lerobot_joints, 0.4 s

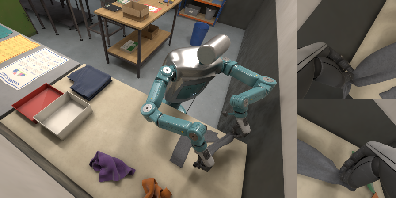R joints 94 41 -55 85 64 -80 19, 676 -240 935, 2 0 -100, 96 29 2, 0, tips 15 41 123, 20 56 125, 5 56 124. L joints 118 16 -89 96 64 -97 94, 593 46 935, 1 0 -100, -95 -30 -2, 0, tips 16 -44 123, 22 -56 125, 3 -51 123. Torso joints 154. Base. Camera 752 -605 1684, -57 24 -79, 30 95 7
{"right_j1.pos": 93.7, "right_j2.pos": 40.9, "right_j3.pos": -54.6, "right_j4.pos": 85.1, "right_j5.pos": 63.9, "right_j6.pos": -80.1, "right_j7.pos": 19.4, "right_grip.pos": 0, "right_thumb_x.pos": 15.2, "right_thumb_y.pos": 41.0, "right_thumb_z.pos": 123.1, "right_index_x.pos": 20.1, "right_index_y.pos": 56.4, "right_index_z.pos": 125.0, "right_middle_x.pos": 5.1, "right_middle_y.pos": 56.4, "right_middle_z.pos": 124.3, "left_j1.pos": 117.7, "left_j2.pos": 16.4, "left_j3.pos": -89.1, "left_j4.pos": 96.4, "left_j5.pos": 63.6, "left_j6.pos": -97.0, "left_j7.pos": 94.4, "left_grip.pos": 0, "left_thumb_x.pos": 16.1, "left_thumb_y.pos": -44.3, "left_thumb_z.pos": 122.8, "left_index_x.pos": 21.8, "left_index_y.pos": -56.4, "left_index_z.pos": 125.2, "left_middle_x.pos": 3.2, "left_middle_y.pos": -51.0, "left_middle_z.pos": 122.8, "t1.pos": 153.7, "forward.pos": 0.0, "left.pos": 0.0, "turn_left.pos": 0.0}

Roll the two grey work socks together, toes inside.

{"right_j1.pos": 90.3, "right_j2.pos": 52.0, "right_j3.pos": -52.3, "right_j4.pos": 99.0, "right_j5.pos": 67.2, "right_j6.pos": -81.8, "right_j7.pos": 24.8, "right_grip.pos": 0, "right_thumb_x.pos": 20.2, "right_thumb_y.pos": 77.1, "right_thumb_z.pos": 102.1, "right_index_x.pos": 19.5, "right_index_y.pos": 32.2, "right_index_z.pos": 112.8, "right_middle_x.pos": 4.5, "right_middle_y.pos": 45.0, "right_middle_z.pos": 118.4, "left_j1.pos": 118.8, "left_j2.pos": 13.0, "left_j3.pos": -88.4, "left_j4.pos": 102.7, "left_j5.pos": 66.2, "left_j6.pos": -100.4, "left_j7.pos": 101.3, "left_grip.pos": 0, "left_thumb_x.pos": 20.3, "left_thumb_y.pos": -77.9, "left_thumb_z.pos": 102.8, "left_index_x.pos": 19.0, "left_index_y.pos": -30.1, "left_index_z.pos": 111.9, "left_middle_x.pos": 4.4, "left_middle_y.pos": -44.3, "left_middle_z.pos": 119.2, "t1.pos": 153.5, "forward.pos": 0.0, "left.pos": 0.0, "turn_left.pos": 0.0}
